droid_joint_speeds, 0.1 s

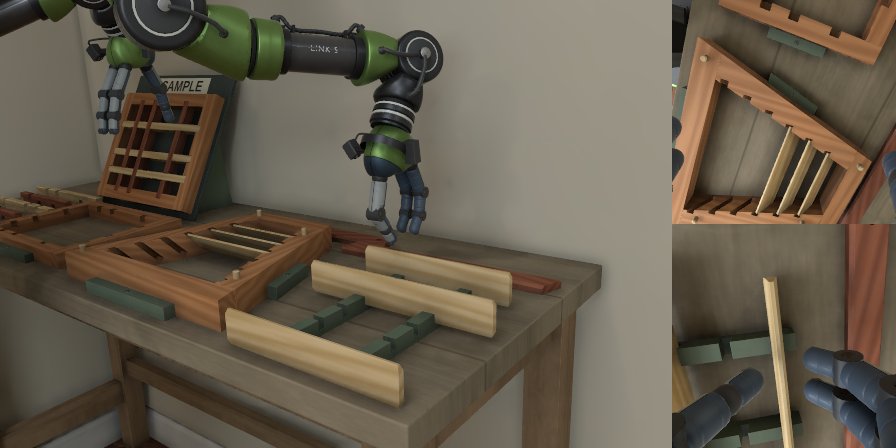R joints 42 17 66 -17 -110 -31, 398 -538 93, 13 -5 -99, 97 -22 14, 26, tips 0 -22 146, 12 21 147, -12 20 147. L joints -51 1 110 -31 -85 -132, 393 -70 247, 0 0 -100, 100 3 0, 126, tips 0 75 145, 12 -74 147, -12 -74 147. Torso joints 842. Base. Camera -451 -883 356, 85 45 -27, 45 -89 -5

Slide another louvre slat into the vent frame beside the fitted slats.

[0.13, 0.53, -1.15, -0.19, 0.49, 0.09, 0.88, 0.000, 0.013, 0.000, 0.000, -0.014, 0.000, 0.000, -0.014, 0.000, 0.00, -0.01, 0.01, 0.00, 0.00, 0.00, 0.00, 0.000, 0.000, 0.000, 0.000, 0.000, 0.000, 0.000, 0.000, 0.000, 0.000, 0.000, 0.000, 0.00]
